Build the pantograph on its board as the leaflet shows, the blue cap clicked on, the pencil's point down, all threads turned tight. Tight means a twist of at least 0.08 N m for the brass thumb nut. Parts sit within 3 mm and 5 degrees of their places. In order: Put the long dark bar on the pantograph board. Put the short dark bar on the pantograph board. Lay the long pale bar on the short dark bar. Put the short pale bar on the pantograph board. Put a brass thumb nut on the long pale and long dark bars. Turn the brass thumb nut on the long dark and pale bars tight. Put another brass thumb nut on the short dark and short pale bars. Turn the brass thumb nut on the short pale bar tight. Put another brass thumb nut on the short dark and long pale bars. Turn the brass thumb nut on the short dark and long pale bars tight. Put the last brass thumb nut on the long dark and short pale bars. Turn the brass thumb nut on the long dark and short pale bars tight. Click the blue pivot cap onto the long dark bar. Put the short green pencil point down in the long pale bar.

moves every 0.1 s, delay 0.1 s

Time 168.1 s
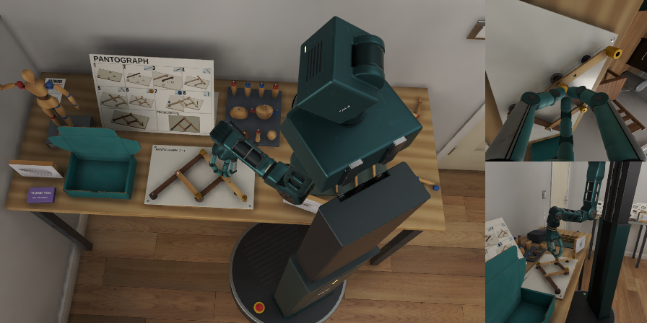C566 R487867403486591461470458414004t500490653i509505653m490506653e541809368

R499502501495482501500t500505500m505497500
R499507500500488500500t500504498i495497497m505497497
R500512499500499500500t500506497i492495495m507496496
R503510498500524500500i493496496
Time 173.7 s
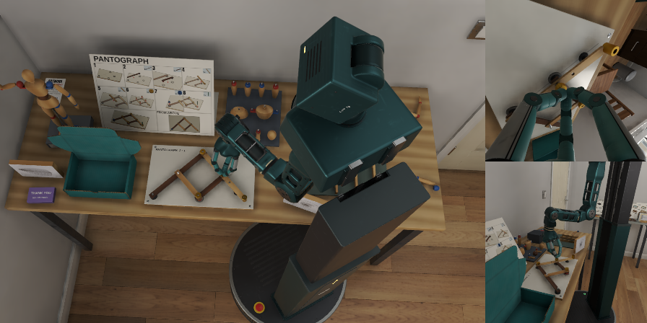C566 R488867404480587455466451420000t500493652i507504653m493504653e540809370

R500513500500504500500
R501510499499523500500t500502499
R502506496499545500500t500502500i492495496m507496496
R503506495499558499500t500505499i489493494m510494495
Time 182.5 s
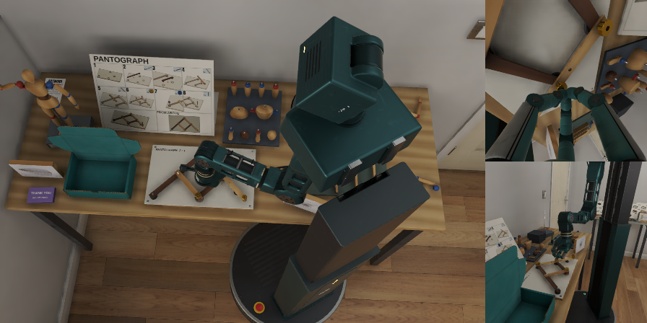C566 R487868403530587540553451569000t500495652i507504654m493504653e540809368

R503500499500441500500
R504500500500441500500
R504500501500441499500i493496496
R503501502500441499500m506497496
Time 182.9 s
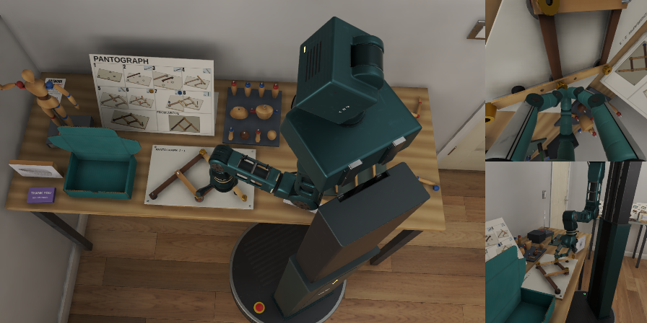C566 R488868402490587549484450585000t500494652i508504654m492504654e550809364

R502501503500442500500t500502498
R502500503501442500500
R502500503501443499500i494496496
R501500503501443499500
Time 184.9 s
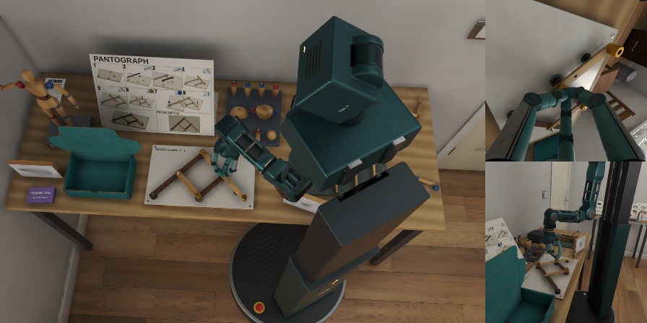C566 R487870404480587455464451421000t500495650i508504654m492505653e540809370

R503506495500555500500t500504499i489494494m510494495
R502506495499560500500t500507498i486492492m513492493
R501506495499560500500
R501506495499559499500
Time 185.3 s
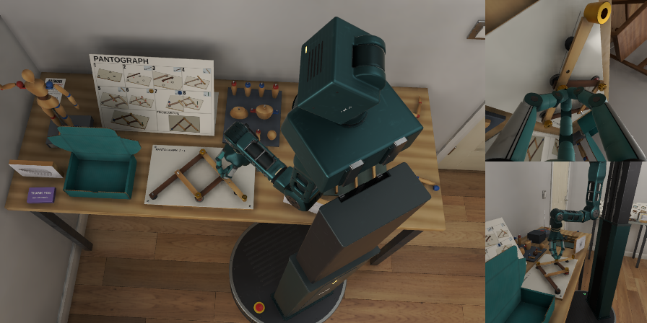C566 R488870404453587482420450466000t500496650i507504654m492504653e547809364

R500506495498559499500t500507497i486492491m514492492
R499506495498559500500
R498506496498557500500i485492491
R498506496498557499500i485491491
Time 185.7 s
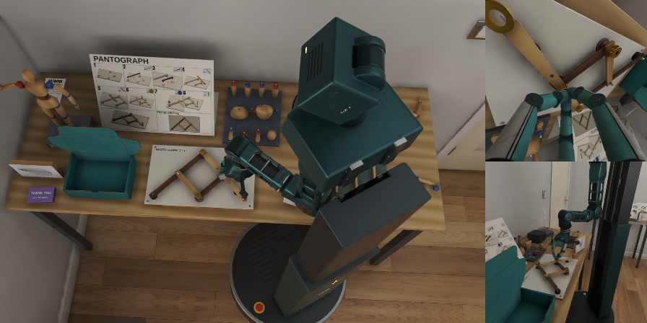C566 R488870403454586522421449535000t500496650i507504654m492504653e553808359

R497506497498558499500
R497506498498559500500t500508497
R497506498498559501500
R496506499498560501500t500507498i485492492m513492493
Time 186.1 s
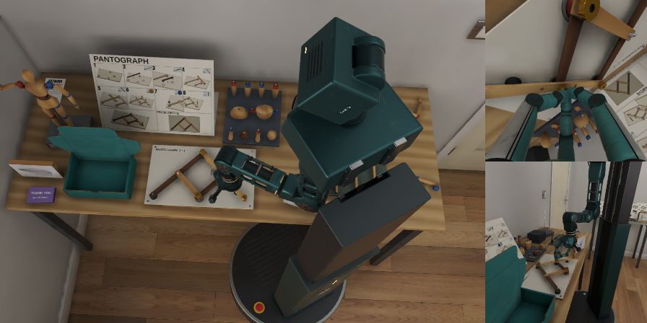C566 R487870403484586548472449581000t500496651i507504654m492504653e552808362

R496506500498560500500t500504499i488493494m510494495
R497506502498560500500
R498506503498560501500t500504498i486492492m512493493
R499505503498560501500t500505498i486492491m513492492
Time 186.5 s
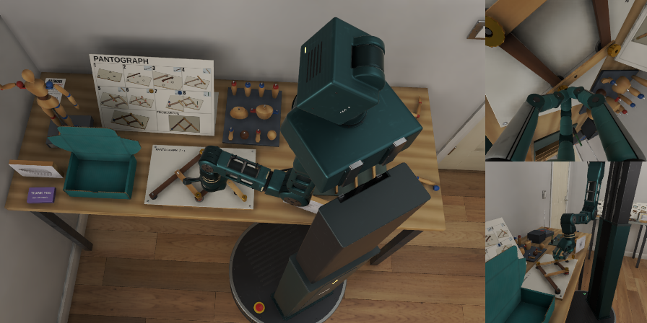C566 R486870403524586544542450576000t500498650i508505655m492505654e543809366

R500505504499560501500t500503499i488493493m511494494
R500505504499560500500t500504499i487493493m512493494
R501506504499560500500t500505498i486492491m513492492
R502506504499560500500t500503499i488493493m511494494
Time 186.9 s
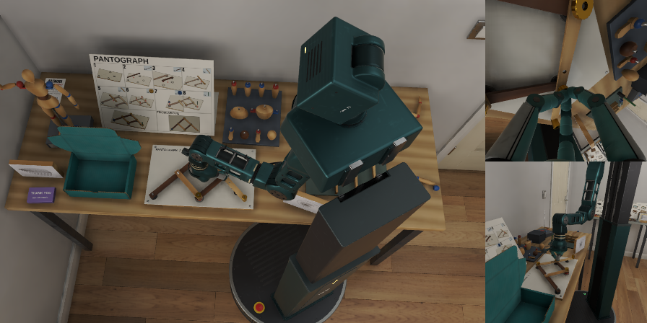C566 R486870403548587511585451519000t500498650i508505655m492505654e534808371

R503502503500548500500
R502496501500526500500t500503499i486492492m512493493
R502493500t500505498m513492492
Rt500507497i485491491m514492492
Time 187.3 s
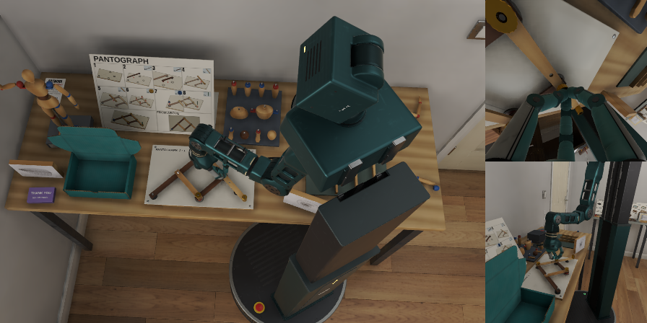C566 R486869403547587484583451473000t500496652i508504654m492505654e531807374

Rt500508496i485491490m515492491
hold
hold
hold
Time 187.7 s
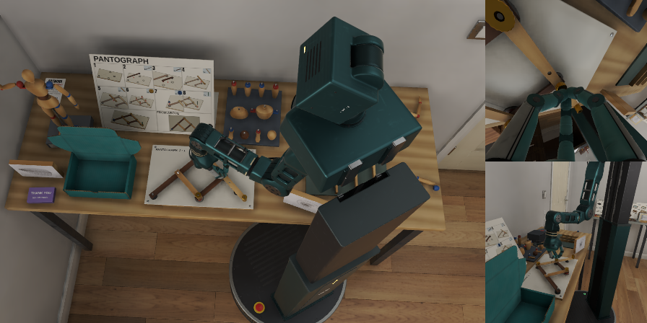C566 R487868403547587485583451473000t500496652i507504654m492504654e531808374

R501499498502482510500t500506496i487493491m512493492
R502498497503464519500t500496499i497498496m503499496
R504497496501455524500t500486500i508505498m492504498
R505497498497454524500t500483501i512507499m489507499
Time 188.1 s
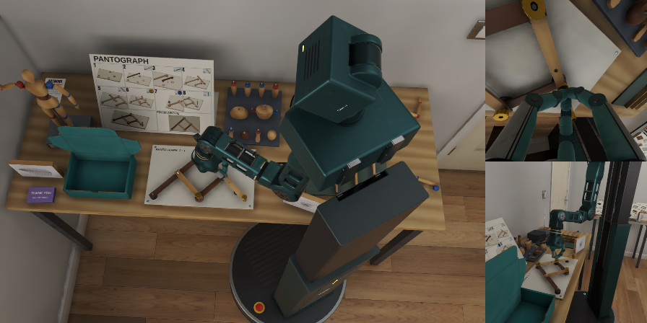C566 R487868403534594500594466501000t500494651i508505653m492505653e538809370

R504498501493455523500i511506500
R502500502491458521500
R500505502494472514500t500499500
R500510501497488506500
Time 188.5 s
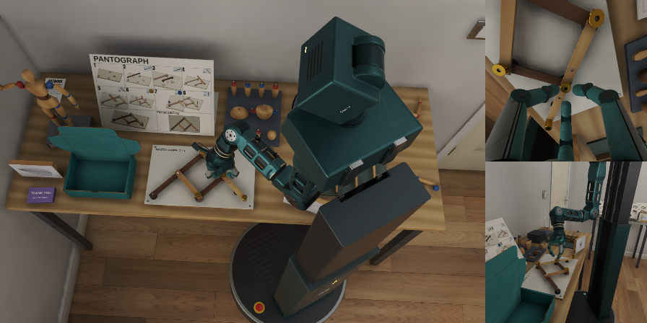C566 R487867403502600501582498558026t500478652i518511653m482511652e546809364

R500512500i499500500m501500500
R500510500500500499500
R500507500
R500504501
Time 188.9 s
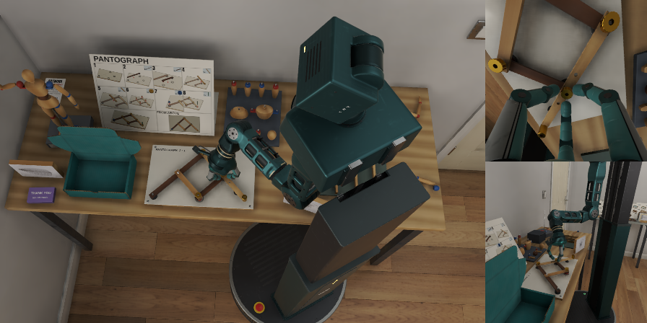C566 R487871403500600500579500562026t500479652i518511653m482510652e545809365

hold
hold
hold
R499500500t500502500i498499500m502499500
Rt500504500i496497500m504498500
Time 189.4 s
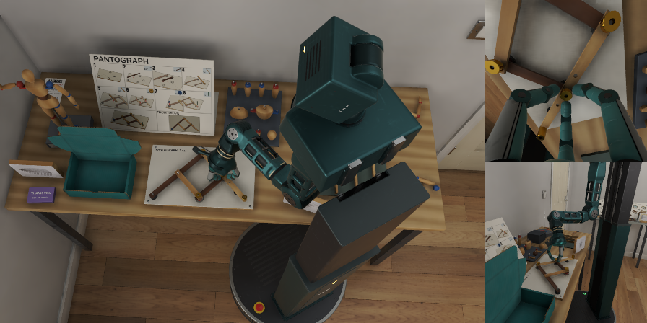C566 R487872403500600500579500562025t500479652i518510653m482510652e545809365

R499501501
R500501501500502500500t500504500i495497500m504498500
R500501500500510500500t500504501i499500500m500500499
R500500500500519500500t500500501i499499499m501499499
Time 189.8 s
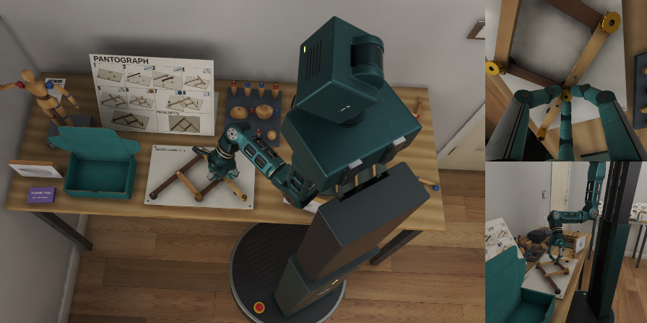C566 R487872404500600500579500561018t500483652i515508653m484509653e545809365

R500500500500524500500t500505497i491495495m509495495
R500500500500526501500t500511493i484491490m517490491
R500500500500526501500t500516491i479488487m521488488
R500500500500526500500m519489489
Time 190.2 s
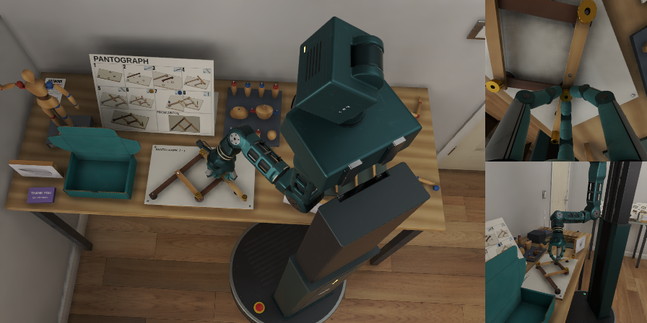C566 R487872404500600500594500534015t500484652i513508652m486508652e548809362

R500500500500525500500
R499500500501525500500i481489489
R499499500501526501500t500513493i482490489m520488488
R499499499500524501500
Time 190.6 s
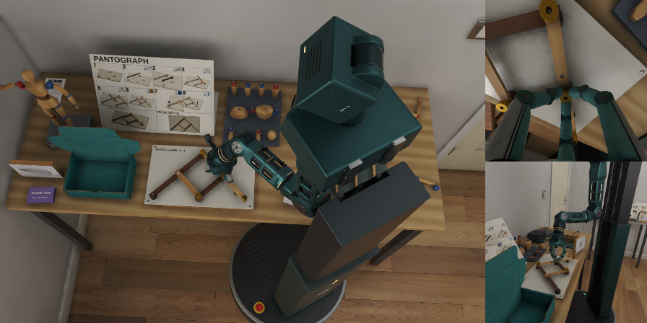C566 R487873404500600500600500499014t500485651i512507651m485509652e552808358

R499500499500515501500
R499500500
R499500500500502500500
hold
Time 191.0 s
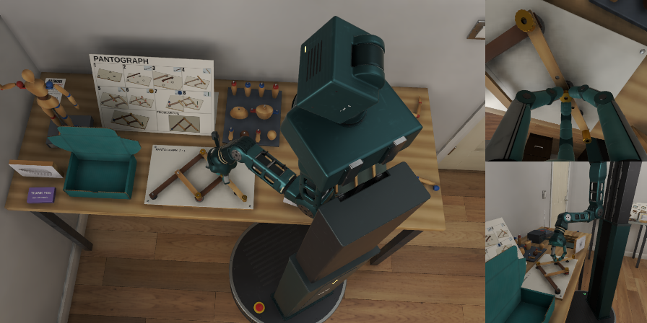C566 R487872404499600500597501476014t500486651i512507652m485509652e555808357

hold
R499500499500510500500
R499500499500518500500
R499500499500515500500i482491489m521488487
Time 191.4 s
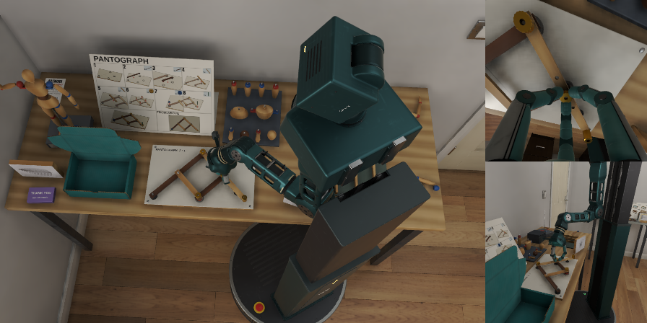C566 R487873404500600500596500471014t500486651i512507652m485509652e555808357

Ri481491489
Ri481491489
Ri481491489
R499500500500500500500i481491488
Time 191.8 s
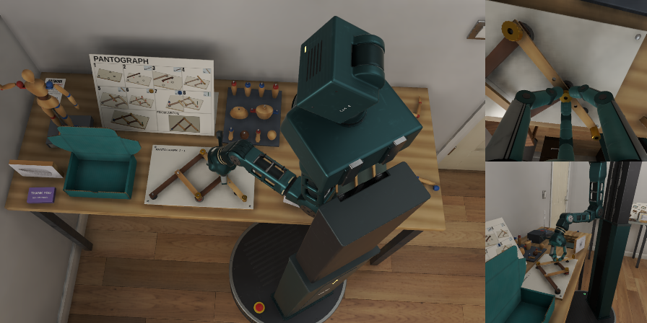C566 R487873404500600500591500459014t500485651i512507652m485509652e556808357

Ri481491489
Ri481491489
Ri481492489
Rt500511495i483493491m518489490
Rt500505498i493497497m508495496
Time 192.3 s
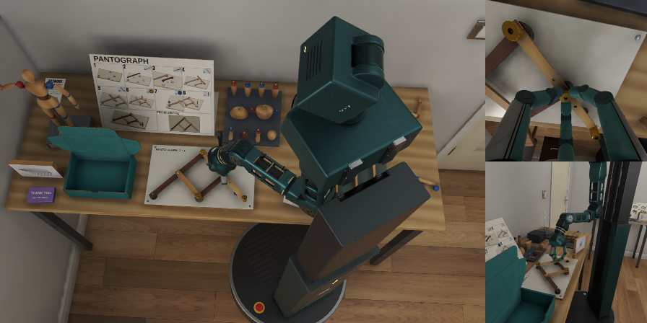C566 R487873404500600500592500460014t500485651i512507652m485509652e556808357

Rt500499500i501500500m499500500
hold
Rt500499500i501501500m498501500
Rt500498499i501501499
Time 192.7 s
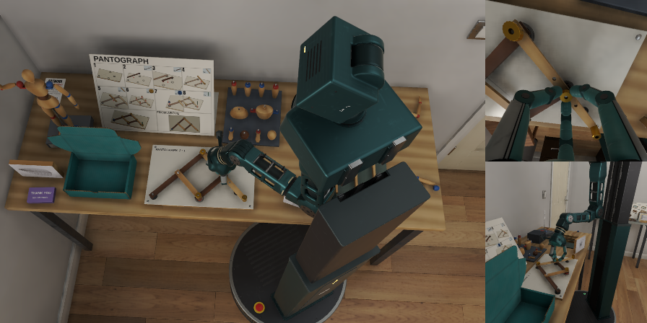C566 R487872404500600500591500459018t500484652i515508653m483510653e556808357

Rt500497499i502501499m497502499
Rt500498500m498501500
hold
Rt500499501i503501500
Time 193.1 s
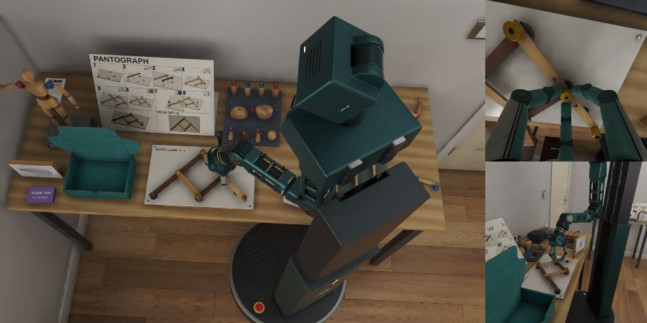C566 R487873404500600500591500459024t500481651i517510652m481511653e556808357

Rt500498501
R500494500t500498501i502501501
R500487500t500498501
R508484501498497498500
R518485503495493497500t500499500
R531488507492490496500
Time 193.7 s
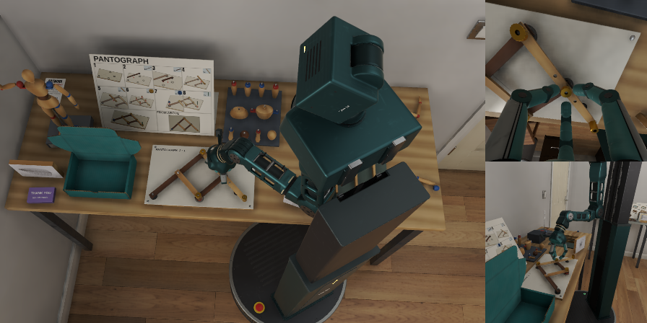C566 R488868404501600499592499461027t500479653i519511653m481511653e556808357

R542491511491487497500
R552494515492486499500
R560496518495486501500
R564498518499487502500
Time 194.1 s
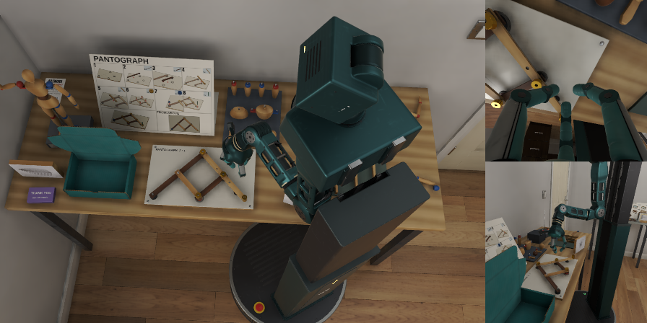C566 R504864408505599489597493477027t500478652i519511653m481511653e552808353

R564499518503489503500
R565500517508489502500
R565501515513488499500
R562502511517486496500
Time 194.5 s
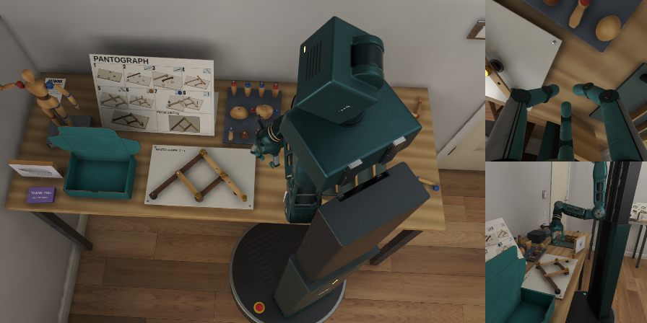C566 R530863415501600493600499494027t500478652i519511653m481511653e544808352

R557502507519484492500
R550501502519481487500
R544501498518479483500
R540501494516477480500
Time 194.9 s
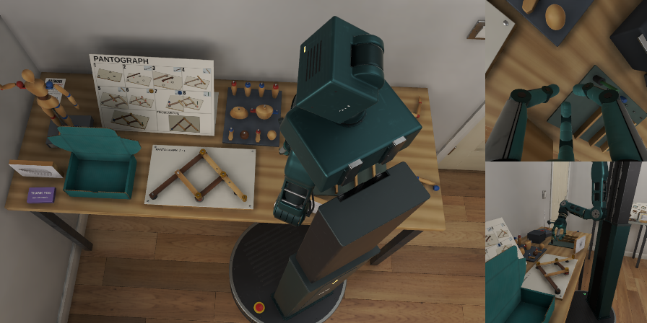C566 R553864419507598520598490515027t500478652i519511653m481511653e537807351

R537502493513475478500
R534501492509472477500
R533501492505471476500
R532500493500470477500
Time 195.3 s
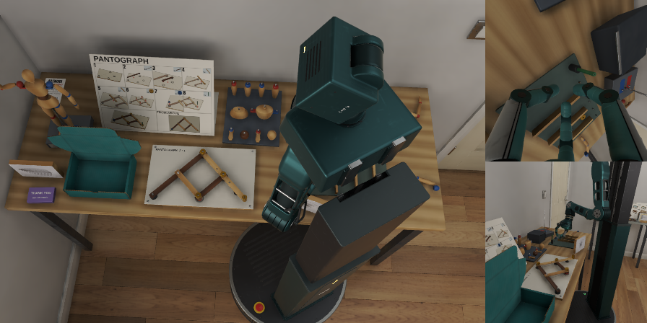C566 R569864418520587544581459542027t500478652i519511653m481511653e530806348

R532500495496469479500
R533500497492468482500
R533501499489467485500
R532501501486467488500
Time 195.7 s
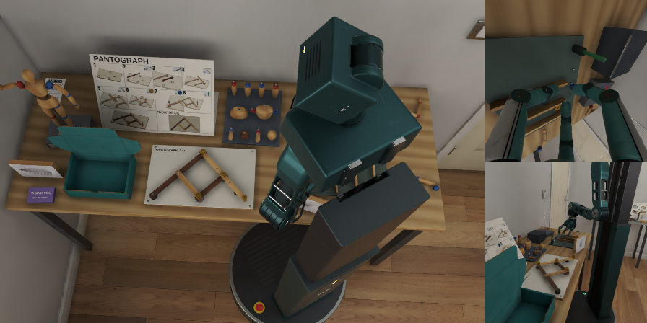C566 R581864416522582552542443571027t500478652i519511653m481511653e530806351

R532501504484468491500
R531502505482469495500
R530503506480469497500
R527504507479471498500
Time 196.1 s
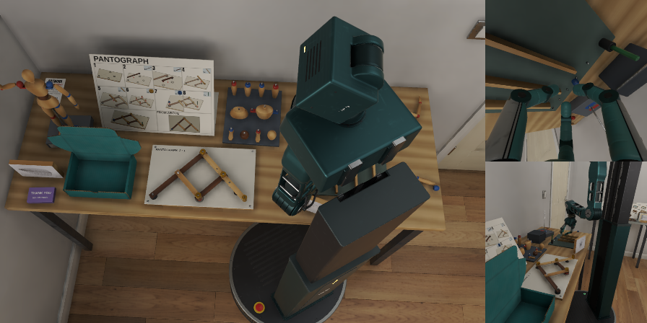C566 R594864417510590542497458591027t500478652i519511653m481511653e540809362

R523504507480474499500
R519505506481477499500
R516507505483481499500
R512509504486485499500
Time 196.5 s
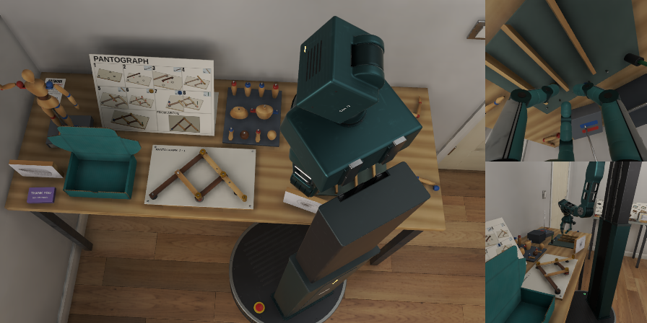C566 R603867418500598518462484591027t500478652i519511653m481511653e553808375

R509511503489488499500
R505512501493493499500
R503512500497497499500
R500508500
